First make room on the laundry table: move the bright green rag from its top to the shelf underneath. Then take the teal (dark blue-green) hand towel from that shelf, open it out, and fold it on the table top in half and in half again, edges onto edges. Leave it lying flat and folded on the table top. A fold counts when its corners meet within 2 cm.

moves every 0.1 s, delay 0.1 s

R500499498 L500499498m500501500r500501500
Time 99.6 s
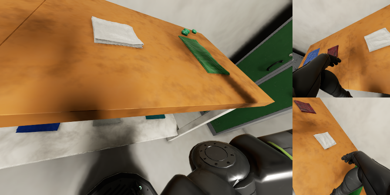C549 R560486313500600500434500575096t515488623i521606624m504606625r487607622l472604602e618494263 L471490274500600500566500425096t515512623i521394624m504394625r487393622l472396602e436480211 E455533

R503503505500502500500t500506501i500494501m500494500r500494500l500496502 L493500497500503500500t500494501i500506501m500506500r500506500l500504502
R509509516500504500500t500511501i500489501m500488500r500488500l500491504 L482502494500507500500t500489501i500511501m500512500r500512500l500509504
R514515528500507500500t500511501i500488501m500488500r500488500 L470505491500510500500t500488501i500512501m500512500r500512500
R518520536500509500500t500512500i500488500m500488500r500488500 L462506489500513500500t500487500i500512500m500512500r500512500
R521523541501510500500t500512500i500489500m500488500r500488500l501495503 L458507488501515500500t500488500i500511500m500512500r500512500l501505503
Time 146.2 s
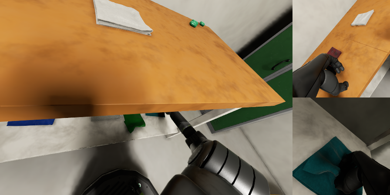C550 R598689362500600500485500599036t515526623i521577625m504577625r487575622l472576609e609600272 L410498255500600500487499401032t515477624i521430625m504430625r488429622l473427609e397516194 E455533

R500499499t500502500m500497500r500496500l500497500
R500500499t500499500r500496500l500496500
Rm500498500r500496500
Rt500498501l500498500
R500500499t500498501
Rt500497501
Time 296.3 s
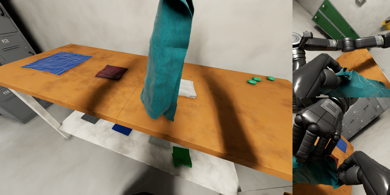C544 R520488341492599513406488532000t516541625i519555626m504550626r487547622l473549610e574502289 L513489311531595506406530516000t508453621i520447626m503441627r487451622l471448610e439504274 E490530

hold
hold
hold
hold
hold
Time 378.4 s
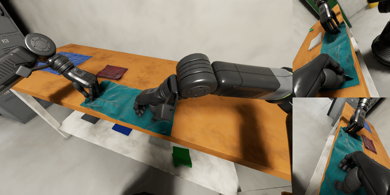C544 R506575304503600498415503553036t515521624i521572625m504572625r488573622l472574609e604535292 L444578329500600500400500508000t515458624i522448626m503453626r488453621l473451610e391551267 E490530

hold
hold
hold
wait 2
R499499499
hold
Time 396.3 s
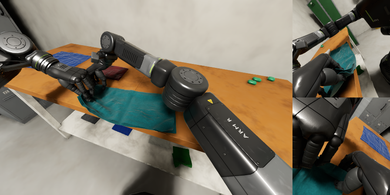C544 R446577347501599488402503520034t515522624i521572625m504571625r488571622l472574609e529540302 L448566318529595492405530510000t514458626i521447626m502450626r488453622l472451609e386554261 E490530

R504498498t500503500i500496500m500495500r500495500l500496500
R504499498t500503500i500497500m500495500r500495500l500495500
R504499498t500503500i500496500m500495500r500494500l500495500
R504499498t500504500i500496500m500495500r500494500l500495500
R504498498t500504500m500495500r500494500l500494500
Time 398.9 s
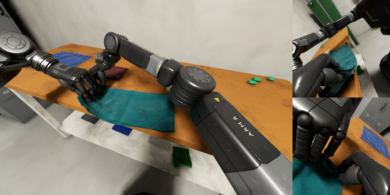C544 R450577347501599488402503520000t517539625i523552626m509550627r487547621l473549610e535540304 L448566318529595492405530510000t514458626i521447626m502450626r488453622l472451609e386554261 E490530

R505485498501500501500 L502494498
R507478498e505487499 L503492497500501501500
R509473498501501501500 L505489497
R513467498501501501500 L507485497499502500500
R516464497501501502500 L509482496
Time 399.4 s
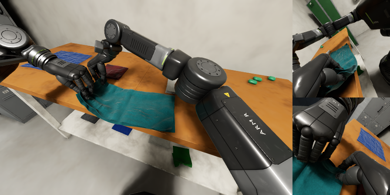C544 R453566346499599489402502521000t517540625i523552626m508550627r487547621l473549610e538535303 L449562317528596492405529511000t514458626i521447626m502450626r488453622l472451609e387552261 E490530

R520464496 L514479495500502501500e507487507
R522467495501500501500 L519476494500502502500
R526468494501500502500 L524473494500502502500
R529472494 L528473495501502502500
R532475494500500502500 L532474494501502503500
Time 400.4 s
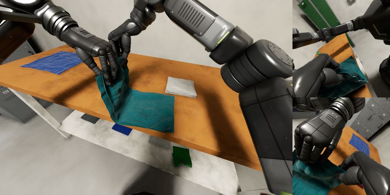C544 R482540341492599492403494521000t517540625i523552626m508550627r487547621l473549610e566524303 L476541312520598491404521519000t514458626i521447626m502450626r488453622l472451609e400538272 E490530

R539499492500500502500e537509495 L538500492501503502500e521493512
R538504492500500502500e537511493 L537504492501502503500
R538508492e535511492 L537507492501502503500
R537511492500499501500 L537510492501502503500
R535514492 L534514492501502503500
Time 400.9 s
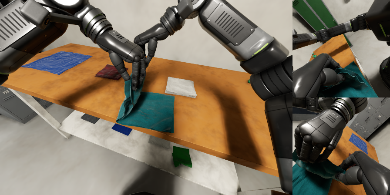C544 R502542337488599493403490522000t517540625i523552626m508550627r487547621l473549610e587529299 L495543308514599491404516523000t514458626i521447626m502450626r488453622l472451609e411533278 E490530

R533519493500500500500 L532519493501502503500
R530522494 L530522493501502503500
R527525494 L527525494501501504500
R524529494 L524527494501501504500e517504507
R520529495500500499500 L520528494502501504500
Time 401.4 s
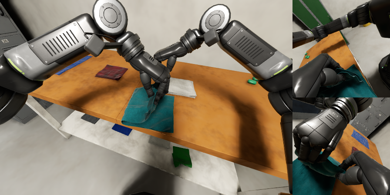C544 R518554334488599493403489521000t517540625i523552626m508550627r487547621l473549610e603538293 L512555305507599492404509526000t514458626i521447626m502450626r488453622l472451609e421535284 E490530

R515527496e514511491 L515526495502501504500
R510523497499500498500e510507493 L510523496501501503500
R506517497 L506517498501500502500
R504512498 L504512498501500501500
R502505499 L502505498
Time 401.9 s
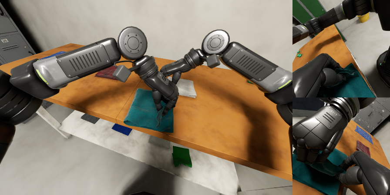C544 R525567333490599492403492522000t517540625i523552626m508550627r487547621l473549610e611544288 L518567304501600494404502528000t514458626i521447626m502450626r488453622l472451609e427538286 E490530

hold
L499498499500500500500
hold
L499499499
hold
R498499499
R497499499 L498499498
hold
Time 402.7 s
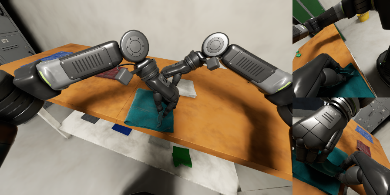C544 R525568333490599492403492522000t517540625i523552626m508550627r487547621l473549610e611545288 L519568304500600494404502528000t514458626i521447626m502450626r488453622l472451609e427538286 E490530

L498499499
hold
hold
R499501498500500499500 L500502499500500501500
R499506498500500498500 L500506498
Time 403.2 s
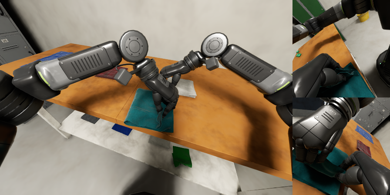C544 R525568333490599492403492522000t517540625i523552626m508550627r487547621l473549610e611545288 L518568304500600494404502528000t514458626i521447626m502450626r488453622l472451609e427539286 E490530

R499510498500499497500 L500510498
R500511498500500497500 L500510499501500501500
R500510498500500497500 L500510498
R500509498500500498500 L500509497
R499506498500500498500 L499507498
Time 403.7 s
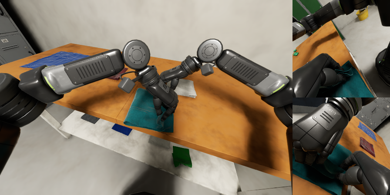C544 R525574332495599491402497521000t517540625i523552626m508550627r487547621l473549610e611546288 L519574303499600495404500528000t514458626i521447626m502450626r488453622l472451609e427541286 E490530

hold
hold
hold
R498491499500500501500 L498491499e500493499
R495483500500500502500 L496482500500500499500e498490498
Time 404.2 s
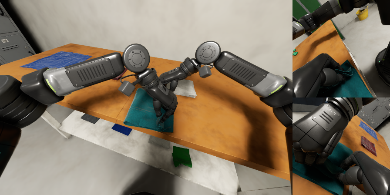C544 R525575332496600491402498521000t517540625i523552626m508550627r487547621l473549610e611546288 L519575303499600495404500528000t514458626i521447626m502450626r488453622l472451609e427542286 E490530

R491473501500500503500 L492472501500499498500e496489497
R488468501500500503500 L488467501500499497500e493489496
R484465502500500503500 L484465502500499496500e490489495
R480466503501500502500 L479466502499499496500e487491494
R476469503501500502500 L476468503499499496500e485493493
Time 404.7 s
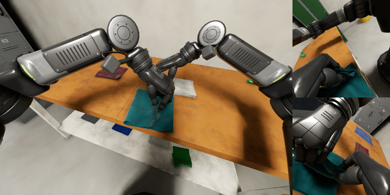C544 R519560334491599491403493522000t517540625i523552626m508550627r487547621l473549610e606541291 L513560304504600495404505527000t514458626i521447626m502450626r488453622l472451609e423536284 E490530

R474470503501500502500 L472470504499499497500e485494493
R471473504 L470474504499499497500e484497493
R468476505500500501500 L468476505499499497500e483498492
R465481505 L465480505499499497500e482497491
R464485505 L464485505499499497500
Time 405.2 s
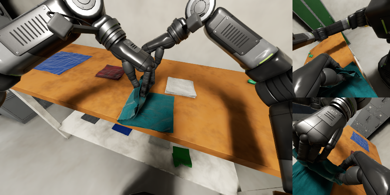C544 R504546337488599492403490521000t517540625i523552626m508550627r487547621l473549610e594533298 L498546307510599493404512525000t514458626i521447626m502450626r488453622l472451609e415533280 E490530

R463493505 L462493506499498498500
R465500505500500499500 L464500506
R471504505e474496506 L471504504500499500500
R479505503501500499500 L480505502
R490502501 L490503500500500500500
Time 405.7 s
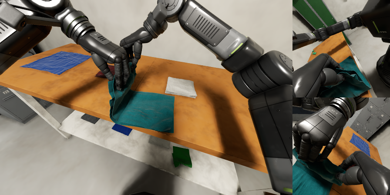C544 R487545340490599491403492521000t517540625i523552626m508550627r487547621l473549610e578529302 L481545310513599492404515522000t514458626i521447626m502450626r488453622l472451609e405535275 E490530

R498500499
R501499499500500500500
hold
hold
hold
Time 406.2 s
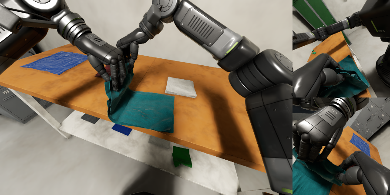C544 R485546340490599492403492521000t517540625i523552626m508550627r487547621l473549610e575529303 L479545310513599492404515522000t514458626i521447626m502450626r488453622l472451609e403537274 E490530

R501499499
R502499499 L501499499
R502499499 L502499499
hold
R501499498
hold
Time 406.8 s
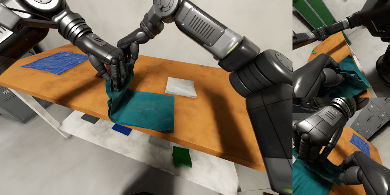C544 R486546340490599492403492521000t517540625i523552626m508550627r487547621l473549610e575529303 L480545311513599492404515522000t514458626i521447626m502450626r488453622l472451609e403537274 E490530

hold
hold
R507499498 L507499498
R516499496500500501500 L515499496501501501500e508494504
R525499495500500503500 L525499495501502503500
R531500493501500503500 L531501494501502504500
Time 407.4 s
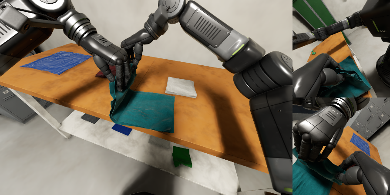C544 R490546339489599492403491521000t517540625i523552626m508550627r487547621l473549610e579529302 L484545310512599493404513523000t514458626i521447626m502450626r488453622l472451609e405536275 E490530

R533505493501500502500 L532506493501502504500
R531511494500500502500e531512490 L530511493501501503500
R527516494500500502500 L527516494501501503500
R523520494500500502500 L524521494501501504500
R521524494 L522524494501501504500e514503507
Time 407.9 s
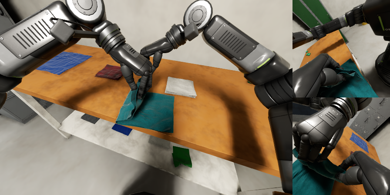C544 R505551336485599493403486521000t517540625i523552626m508550627r487547621l473549610e595535298 L499551307505600494404506526000t514458626i521447626m502450626r488453622l472451609e414534280 E490530

R520526495 L521526495501501504500
R519526495500500499500 L519526495502501504500
R518526496500500498500 L519526495502501505500
R518525496499500497500 L519525495502501504500
R518524495499500496500e513507491 L519524495501500503500
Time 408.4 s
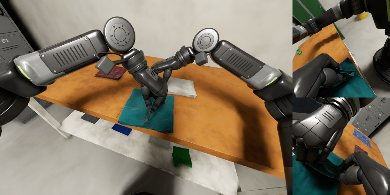C544 R516565334485599493403487521000t517540625i523552626m508550627r487547621l473549610e606544292 L510565305496600496404497528000t514458626i521447626m502450626r488453622l472451609e422536284 E490530

R515519495499500496500e509504493 L516519496
R511512496e506503495 L512512496
R506505498500500498500 L506505497501500500500
L501502498
R499499499
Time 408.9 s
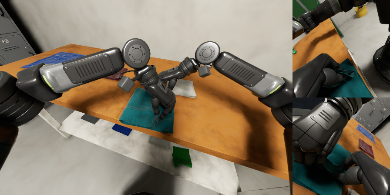C544 R523574333490599492403492522000t517540625i523552626m508550627r487547621l473549610e610547289 L516574304493600497404495528000t514458626i521447626m502450626r488453622l472451609e427539286 E490530

hold
hold
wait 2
R498498499
L498499499
hold
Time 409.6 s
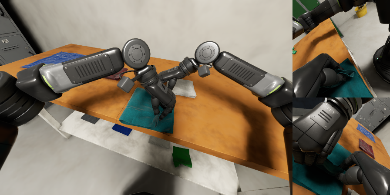C544 R522574333490599492403492522000t517540625i523552626m508550627r487547621l473549610e610547289 L516574304494600497404495528000t514458626i521447626m502450626r488453622l472451609e427539286 E490530

hold
hold
R503502497500500498500 L503502498499499498500
R507506497499501496500 L505505497499499497500
R508508497499501495500 L506506496499499497500
R507507497500501496500 L506505497499498497500
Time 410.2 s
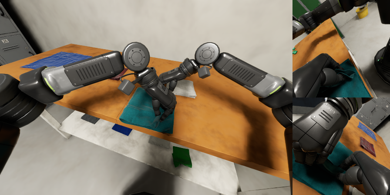C544 R524576333494599491403496523000t517540625i523552626m508550627r487547621l473549610e611547289 L518575304496600496404498527000t514458626i521447626m502450626r488453622l472451609e427541286 E490530

R505504497500501497500
L500501499
hold
hold
hold
hold
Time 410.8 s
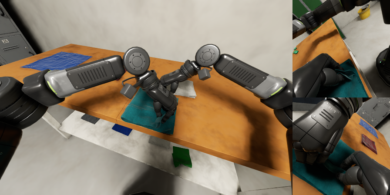C544 R526577332497600491403499524000t517540625i523552626m508550627r487547621l473549610e612547288 L519577303499600495403500525000t514458626i521447626m502450626r488453622l472451609e427543287 E490530

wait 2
L501499498
L502499498t504472488i498517493m503507496r499496500l499496501
L503499498t502496497i500499499m502492499r499488502l498489501e502497500
L503499498t502514499i500484499m501480500r500481500l499477501
L503499498t501521499i500482499m501480499r500480500l500482500
L502499498t501524499i500483499m501484499r501486499l501489499
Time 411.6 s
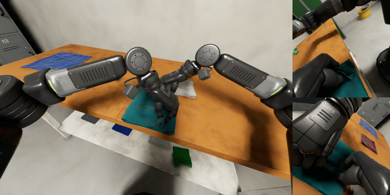C544 R526577332497600491403499524000t517540625i523552626m508550627r487547621l473549610e612547288 L520577303498600495403500525000t514458624i521444626m503443625r487442623l471440610e428542287 E490530

L502499498t500513500m501493500r500492499l502494499
L503499498t500504500i500497500m500498500
L503499498
L503499498
L502499498i500501500
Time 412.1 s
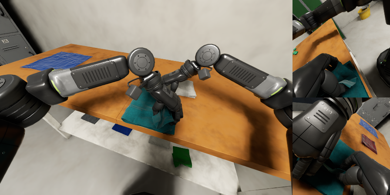C544 R526577332497600491403499524000t517540625i523552626m508550627r487547621l473549610e612547288 L522577302498600495403500525037t515480624i521427625m504427625r487428621l473426610e429542287 E490530

L502499498
L502499499
hold
L500499499
hold
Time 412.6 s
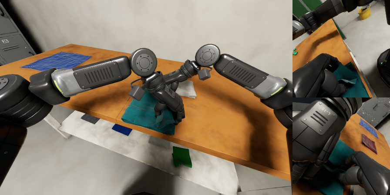C544 R526577332497600491403499524000t517540625i523552626m508550627r487547621l473549610e612547288 L524577302498600495403500525036t515479624i521428625m504427625r487427621l473426610e430542287 E490530

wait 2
R500501499t501531485i496484493m497489494r500502501l499502500
R502502498t499512494i498499498m496502497r500508501l496511501 L499498499501500499500
R503501498t498488499i501515500m496519499r499523501l498520501
R503501498t498479500i502518500m499523501r499525500l500523500 L498497498500500498500
R502500498t498475500i501517499m499517499r500519500l502516499 L498495497499500497500
R502500498t500486500i500516498m499516499r501510499l502508499 L498493496
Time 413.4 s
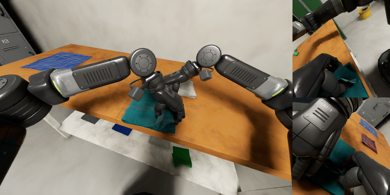C544 R528578332497600491403499524016t515532624i521564626m505563625r487566622l470567611e612547287 L523576302500600495403501525036t515479624i521428625m504427625r487427621l473426610e429542287 E490530

R502500498t500496500i500508499m498513499l501504499 L499492495499500498500
R503499498i500502500m498511500 L500493495499500498500
R503500498i500497501m499506500 L502495495500500498500
R503500498t500504500i500500501m500505501r500498500l500499500 L504496495500500498500
R503500498t501508499i500499500m501500501l500499500 L506497495500500497500
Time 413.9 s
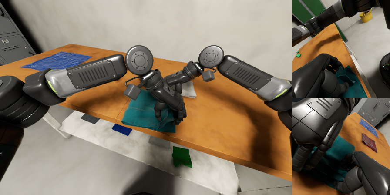C544 R529578332497600491403499523043t515520625i521576625m503580624r488576621l472577609e614547286 L524573300504600494403505525036t515479624i521428625m504427625r487427621l473426610e428542287 E490530

R503500499t501511498i500497499m501496501 L507499494499500497500
R503500498t501512497i500495499 L507501495499500498500
R503500498t500508498m500495500r500499500l500499500 L507502496499500498500
Rt500501500r500498500l500498500 L508503497
Rt500497501r500498500 L508504497
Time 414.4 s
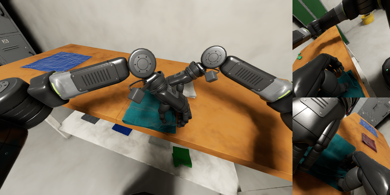C544 R531578331497600491403499523027t516533622i521572625m504578625r488574621l472576609e615548285 L528574298508599493404510525036t515479624i521428625m504427625r487427621l473426610e429544287 E490530

Rt499496502i500501501r500498500l500498500 L506504498e505499501
Rt499496501 L504504498
L502503499
Rm500499501r500498500l501498500 L501503499
hold
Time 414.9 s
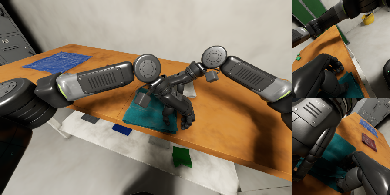C544 R531578331497600491403499523030t515529624i521573626m504576624r488571621l472573609e615548285 L531576297509599492404510525036t515479624i521428625m504427625r487427621l473426610e431544288 E490530

Rt500499501
Ri500501500
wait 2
R499499499499500499500 L499500499
R499497499 L499501499
R499494499499500498500m500499500l500499500 L499501499
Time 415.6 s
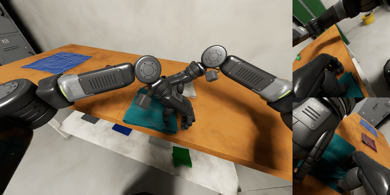C544 R531577331497599490403500523032t515527625i521573626m504576625r488569621l473571609e615548285 L531577297509599492404510525036t515479624i521428625m504427625r487427621l473426610e432545288 E490530

R499491499499500497500i500499500
R500490498r500499500
R503491497500500498500
R507494497500500498500t500494500m500497500r500504500l500504500 Lt499499500
R509497497500500497500t500492500i500502500m500499500r500506500l500506500
